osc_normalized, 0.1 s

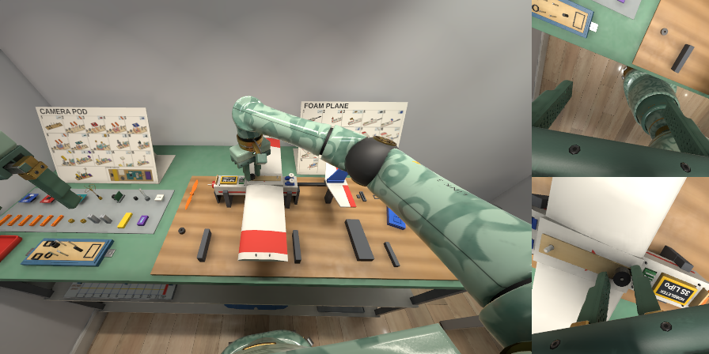R 561 -24 150, 0 0 -100, -47 88 0, 27. L 365 342 330, 0 0 -100, 0 -100 0, 110. Base. Head -8 46. Camera 150 -11 565, 69 -10 -72, -14 -99 0

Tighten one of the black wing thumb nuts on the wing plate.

[-0.002, -0.003, 0.000, -0.002, 0.007, 0.240, 0.51, 0.000, 0.000, 0.000, 0.000, 0.000, 0.000, -1.00, 0.000, 0.000, 0.000, 0.000, 0.000]
